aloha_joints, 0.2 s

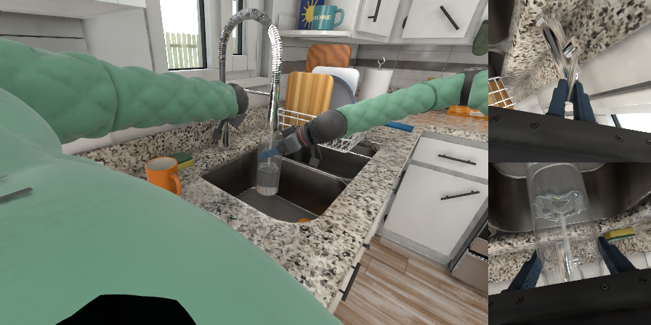R joints 96 69 -108 130 29 -51 75, 743 -288 60, 81 17 -56, -21 98 0, 82. L joints 99 15 -102 92 36 -39 35, 910 -245 152, 71 -56 -44, 70 44 57, 12. Torso joints 629. Camera 361 278 365, 58 -67 -46, -75 -66 2
[1.723, 0.254, -1.789, 1.612, 0.626, -0.680, 0.610, 0.11, 1.683, 1.201, -1.883, 2.273, 0.503, -0.887, 1.308, 0.74, 0.629]

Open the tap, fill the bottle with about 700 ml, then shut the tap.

[1.721, 0.252, -1.788, 1.611, 0.613, -0.687, 0.613, 0.09, 1.683, 1.202, -1.882, 2.274, 0.502, -0.887, 1.308, 0.54, 0.629]
